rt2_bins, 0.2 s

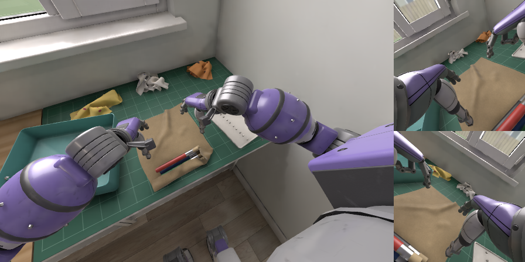R 459 -145 76, 6 11 -99, 96 26 8, 91, tips 15 -6 125, 23 100 126, 6 100 126, -10 40 66. L 442 28 76, 6 -15 -99, -99 12 -8, 90, tips 15 6 125, 24 -99 126, 6 -100 125, -10 -40 66. Base. Head -23 56. Camera 153 -28 498, 51 -22 -83, -40 -92 0

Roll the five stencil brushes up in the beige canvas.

0 128 128 128 128 128 128 14 128 128 128 128 128 128 128 128 128 128 128 128 128 128 128 128 128 128 17 128 128 128 128 128 128 128 128 128 128 128 128 128 128 128 128 128
